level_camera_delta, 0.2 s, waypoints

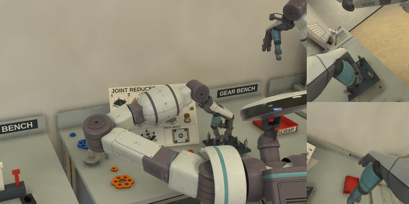R 551 501 1776, 0 100 0, -14 0 99, 119, tips 21 -13 152, 30 130 154, 6 130 155. L 318 830 1577, 3 100 1, -95 4 -32, 0, tips 22 -45 152, 24 -74 154, 9 -55 81. Base. Camera 959, 1 39 92, 100 -2 0

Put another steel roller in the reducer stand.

R499499499500500500500 L500507500501499499500t501496499i501504499m500500500 B500500500
